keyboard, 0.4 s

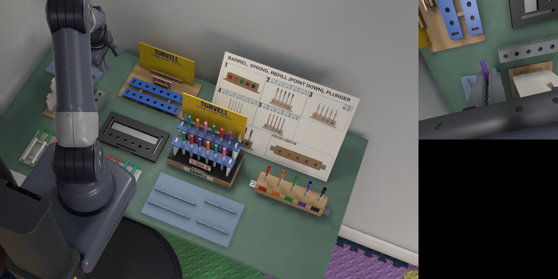R -275 1545 1167, 4 100 -1, -31 0 -95, 6. Base. Camera 1689, 3 86 51, 100 -4 0

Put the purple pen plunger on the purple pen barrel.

> d34 r41 s51 k2 e43 l2 x6
